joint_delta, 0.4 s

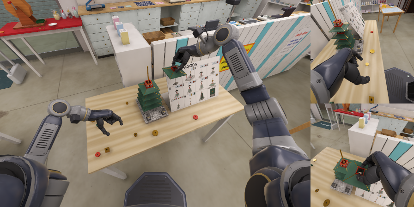R joints 30 75 -50 68 81 -78 15, 611 -93 338, -19 46 -87, 92 39 1, 14, tips 15 26 124, 15 66 126, 7 45 64, -10 43 57, -22 42 52. L joints 88 46 -82 104 90 -86 -22, 358 210 154, -33 -37 -87, -73 68 -1, 41, tips 15 -8 124, 15 -85 126, 6 -44 74, -10 -40 66, -21 -39 60. Torso joints 565. Base. Camera 109 2 679, 62 1 -79, 1 -100 0

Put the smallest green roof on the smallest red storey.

R378575502443479509579486t501507499i501492498m500500500r500500500l500500499 L529508441388526410251501t500499500m500500500r500500499l500500500 T501 B500500500
